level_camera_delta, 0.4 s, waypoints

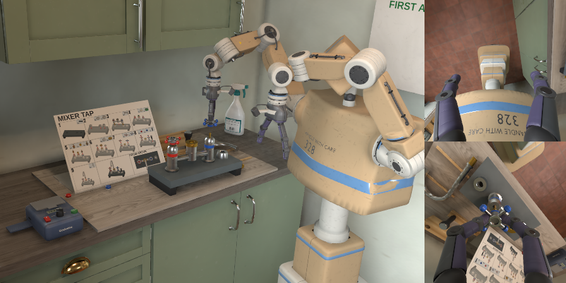R 30 612 1847, 1 100 0, -11 0 -99, 17, tips 0 -18 145, 0 16 145. L 223 558 1448, 0 100 0, -46 0 89, 126, tips 0 75 146, 0 -74 147. Base. Camera 864, 2 35 93, 100 -6 0

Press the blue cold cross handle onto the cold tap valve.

R499501502501500500486t500518492i500475488 L500500501500500500500 B499500500
